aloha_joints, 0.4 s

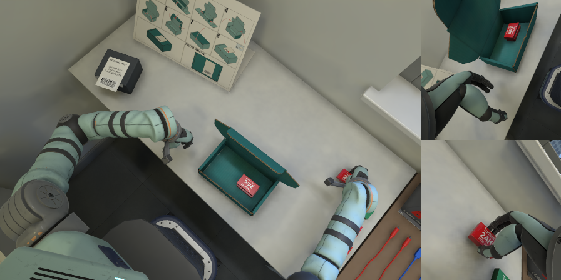R joints 60 23 -21 37 46 -57 24, 704 -256 29, 0 -1 -100, 100 3 0, 33, tips 13 17 104, 18 62 105, 3 63 105. L joints 33 43 -24 126 106 -140 88, 380 198 127, -39 14 -91, -85 31 42, 54, tips 13 -6 105, 18 -73 106, 3 -73 105. Torso joints 255. Base. Camera 262 -49 1058, 21 19 -96, 69 -73 1
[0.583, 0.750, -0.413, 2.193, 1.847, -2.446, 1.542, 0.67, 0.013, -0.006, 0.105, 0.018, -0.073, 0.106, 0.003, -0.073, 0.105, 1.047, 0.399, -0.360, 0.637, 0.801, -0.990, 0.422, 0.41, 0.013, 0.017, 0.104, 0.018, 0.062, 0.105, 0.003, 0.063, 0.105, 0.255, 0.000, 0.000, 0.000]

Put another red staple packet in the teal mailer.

[0.583, 0.749, -0.413, 2.191, 1.846, -2.446, 1.540, 0.67, 0.013, -0.006, 0.105, 0.018, -0.072, 0.106, 0.003, -0.072, 0.105, 1.035, 0.439, -0.327, 0.795, 0.831, -1.157, 0.508, 0.23, 0.013, 0.030, 0.101, 0.018, 0.053, 0.103, 0.003, 0.057, 0.104, 0.255, 0.000, 0.000, 0.000]
